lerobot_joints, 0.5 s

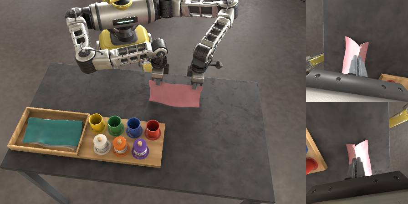R joints 93 -3 -83 84 92 -97 18, 382 96 104, 0 0 -100, -93 36 0, 2. L joints 114 53 -111 102 104 -85 -65, 444 253 103, 0 -1 -100, 93 -36 1, 2. Torso joints 304. Base. Camera 1088 -93 1003, -55 13 -82, 23 97 0
{"right_j1.pos": 93.2, "right_j2.pos": -2.7, "right_j3.pos": -83.2, "right_j4.pos": 83.8, "right_j5.pos": 92.2, "right_j6.pos": -97.0, "right_j7.pos": 18.0, "right_grip.pos": 2, "left_j1.pos": 114.3, "left_j2.pos": 53.0, "left_j3.pos": -111.5, "left_j4.pos": 102.4, "left_j5.pos": 103.9, "left_j6.pos": -84.8, "left_j7.pos": -65.0, "left_grip.pos": 2, "t1.pos": 304.0, "forward.pos": 0.0, "left.pos": 0.0, "turn_left.pos": 0.0}

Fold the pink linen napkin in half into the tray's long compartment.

{"right_j1.pos": 99.5, "right_j2.pos": -1.0, "right_j3.pos": -79.9, "right_j4.pos": 83.7, "right_j5.pos": 98.1, "right_j6.pos": -100.8, "right_j7.pos": 16.6, "right_grip.pos": 1, "left_j1.pos": 118.9, "left_j2.pos": 50.8, "left_j3.pos": -107.5, "left_j4.pos": 100.7, "left_j5.pos": 108.4, "left_j6.pos": -91.4, "left_j7.pos": -62.8, "left_grip.pos": 1, "t1.pos": 303.8, "forward.pos": 0.0, "left.pos": 0.0, "turn_left.pos": 0.0}
